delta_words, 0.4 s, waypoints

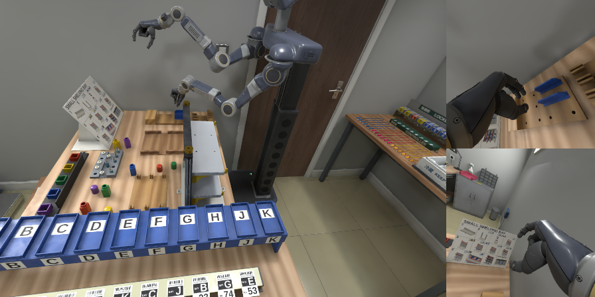R -394 292 1223, -39 91 -12, -92 -38 13, 36, tips 15 11 124, 23 82 126, 6 40 64, -10 40 66, -22 40 59. L -241 677 1330, -30 95 -3, 35 8 -93, 18, tips 15 -30 125, 23 -63 125, 6 -63 125, -10 -40 66, -21 -39 60. Base. Camera 1610, 6 61 79, 100 -10 0

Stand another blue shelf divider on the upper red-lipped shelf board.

R right 0 close 1t500500500i500500500m500499500r500500499l501500499 L right 17 down 42 away 56 tipnear 5 cw 12 close 1t500500500i500500500m500500500l500500500 B500500500
